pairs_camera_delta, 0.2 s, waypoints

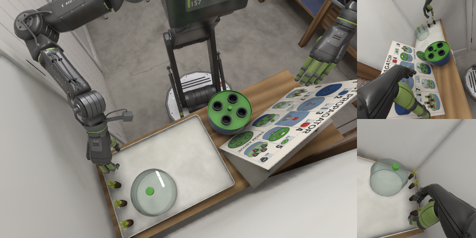R -213 130 699, 10 36 93, -8 93 -35, 40, tips 15 19 124, 24 74 125, 7 74 125, -10 40 66, -22 39 59. L 420 -171 666, 10 37 92, 60 -76 24, 96, tips 15 12 123, 21 -106 124, 4 -106 125, -13 -107 122, -28 -104 102. Base. Camera 811, -9 -37 -93

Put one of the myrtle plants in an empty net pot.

R: position x=-41 y=+19 z=+6 rotation rx=+0.3 ry=+1.5 rz=+5.0 grip=+1 thumb thumb_x=-1 thumb_y=+0 thumb_z=+0 index index_x=+0 index_y=+0 index_z=+0 middle middle_x=+0 middle_y=+0 middle_z=+0 ring ring_x=+0 ring_y=+0 ring_z=-1 little little_x=+0 little_y=+0 little_z=-1 | L: position x=+0 y=+0 z=+0 | base forward=+0 left=+0 turn_left=+0.0
